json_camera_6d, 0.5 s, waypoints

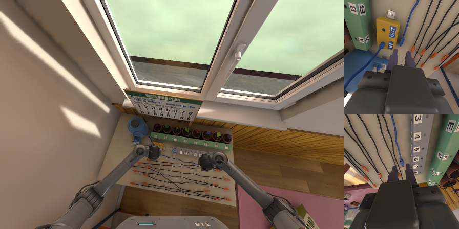R 230 355 830, 18 40 90, 12 -91 38, 23. L -136 290 857, -13 34 93, -10 93 -35, 23. Base. Head 0 66. Camera 1019, 0 -41 -91
{"right": {"position": [0.230, 0.355, 0.830], "rotation": [-0.975, -0.041, 0.219, 0.125, -0.915, 0.384], "gripper": 0.023}, "left": {"position": [-0.136, 0.290, 0.857], "rotation": [0.986, 0.136, 0.093, -0.095, 0.932, -0.350], "gripper": 0.023}, "base": [0.000, 0.000, 0.000], "head": [0.000, 1.154]}

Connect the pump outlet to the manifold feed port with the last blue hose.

{"right": {"position": [0.245, 0.377, 0.866], "rotation": [-0.889, 0.105, 0.445, 0.094, -0.911, 0.402], "gripper": 0.023}, "left": {"position": [-0.113, 0.303, 0.879], "rotation": [0.892, 0.338, 0.301, -0.206, 0.895, -0.396], "gripper": 0.023}, "base": [0.000, 0.000, 0.000], "head": [0.001, 1.153]}
